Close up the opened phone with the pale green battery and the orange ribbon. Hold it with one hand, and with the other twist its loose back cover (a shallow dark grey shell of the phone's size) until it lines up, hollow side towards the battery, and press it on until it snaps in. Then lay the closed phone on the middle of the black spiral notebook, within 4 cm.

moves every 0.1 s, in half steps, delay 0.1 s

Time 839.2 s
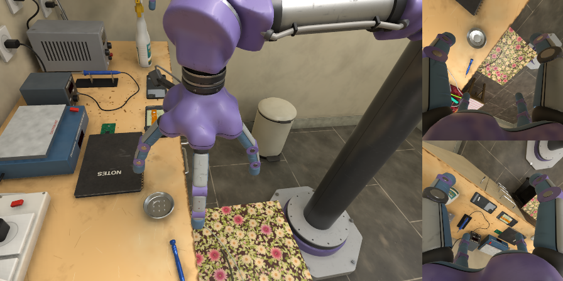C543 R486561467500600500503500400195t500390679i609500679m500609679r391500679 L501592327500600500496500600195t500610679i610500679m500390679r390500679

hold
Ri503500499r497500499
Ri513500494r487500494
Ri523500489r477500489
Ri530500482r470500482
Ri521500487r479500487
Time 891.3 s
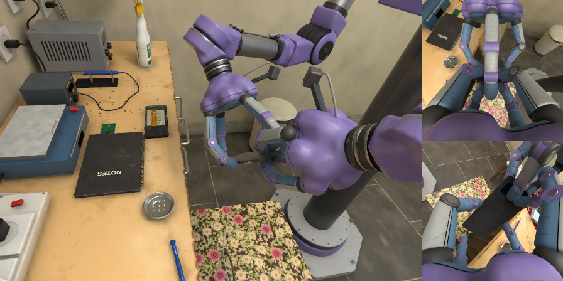C543 R529599344539566436415500448070t500455679i621500675m500545678r383500676 L535587333462570560533450580004t500510677i513499675m499486676r485500676

Lt500515500i511500501m501487501r488501501
Lt500525500i517500502m501479502r477501502
Lt500518501i514501503m500486503r484500503
Lt500508501i509501502r494500502
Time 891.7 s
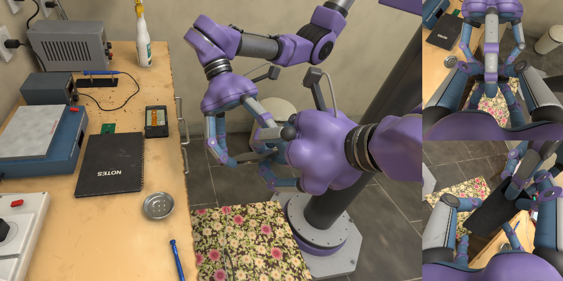C543 R529599344539566436415500448070t500455679i616500677m500545678r384500677 L535587334462570560533450580039t500530677i526499676m500471677r469500677

hold
Li502500501
L503496497t500513501i515500501m500487500r487500500
L505490491t500525500i527500500m500475500r475500500
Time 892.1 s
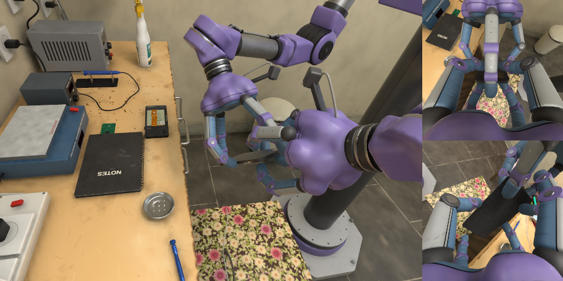C543 R529599344539566436415500448070t500455679i616500677m500545678r384500677 L535587334462570560533449580047t500534678i532500678m500467679r467500679

L511480483t500526500i528500500m500473500r473500500
L516466471
R500500503 L525456460r491500500
R499498504501500501500 L530448454t500502500
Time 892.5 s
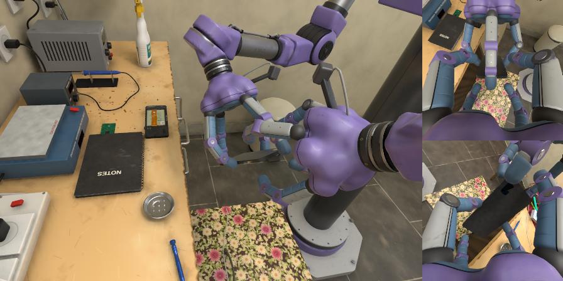C543 R529599344539566436415500448070t500455679i616500677m500545678r384500677 L538581329462570560533450580103t500562679i561500679m500439679r439500679

R492496517503502503500 L532452455503500500500
R484494537506502503500 L530460463506500503500
R476494560510504504500 L529480472509500505500
R469488576513506504500 L528498482514500508500
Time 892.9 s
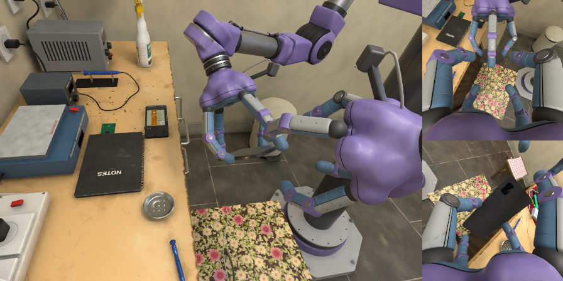C543 R526598349537568437414500449070t500455679i616500677m500545678r384500677 L545572320461568562534448579105t500563679i563500679m500438679r438500679

R461486590516506504500 L527514492520500511500
R454486600517506505500 L527526498523500514500
R451488606519508507500 L527530501524500515500
R453490607519508507500 L526530502523500516500
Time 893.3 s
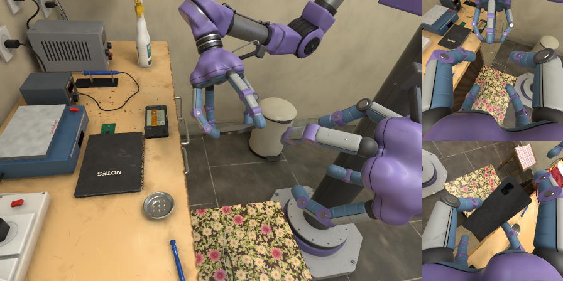C543 R517596369531577444411502454070t500455679i616500677m500545678r384500677 L550575319455555570538441571105t500563679i563500679m500438679r438500679

R450494607520508505500 L524530504522500515500
R447498604520508505500 L526530502521500512500
R446500603520508508500 L524528501521500512500
R446502603520508508500 L521524501519500512500
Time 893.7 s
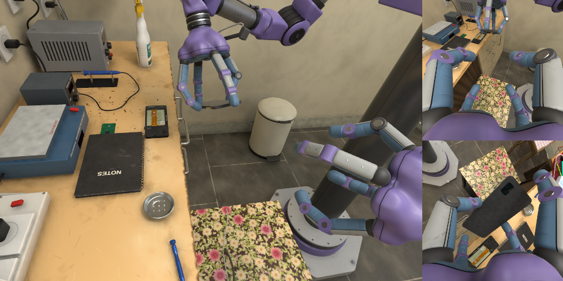C543 R507595392524585453408504460070t500455679i616500677m500545678r384500677 L555580320451539578545435561105t500563679i563500679m500438679r438500679

R443506603520508508500 L516520501513500510500
R441512602521508507500 L510514501509500505500
R440516600521510507500 L504508501506500503500
R437518598520510508500 L501502501
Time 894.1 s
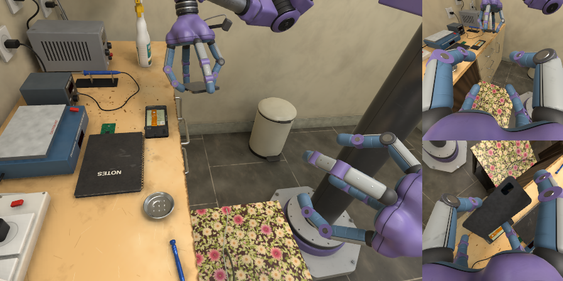C543 R494597414517592465406504466070t500455679i616500677m500545678r384500677 L558583320449528581549432555105t500563679i563500679m500438679r438500679

R434522598521510509500
R436526596523508508500
R436530593523510508500
R433536591521510509500
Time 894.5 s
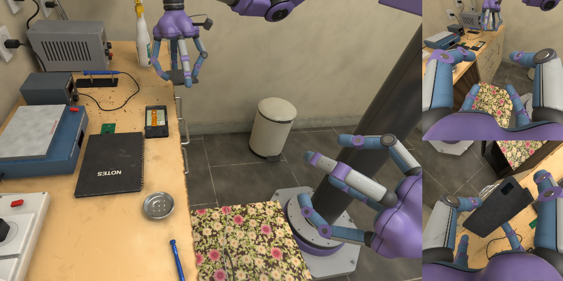C543 R481602435510597478404504473070t500455679i616500677m500545678r384500677 L558583320448528581549432554105t500563679i563500679m500438679r438500679

R434538586521510509500
R435540579521508509500
R442544569519508510500
R452550559517506508500
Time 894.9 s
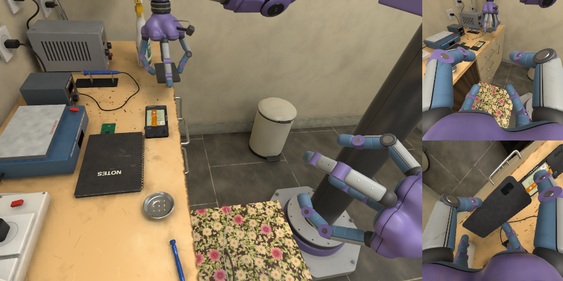C543 R467610453504600492402502480070t500455679i616500677m500545678r384500677 L558583320448528581549432554105t500563679i563500679m500438679r438500679

R464556543513504507500
R479558524509504505500
R490552510
R497542500
